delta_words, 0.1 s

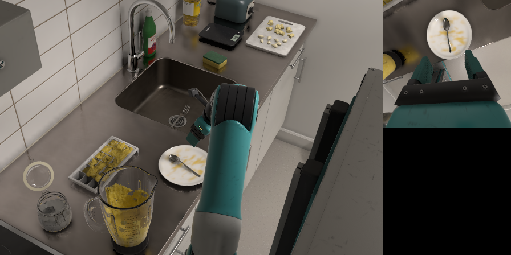R 74 951 1015, -31 92 26, 64 0 77, 70. Camera 1148, 3 67 74, 100 -5 0

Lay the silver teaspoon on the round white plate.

done
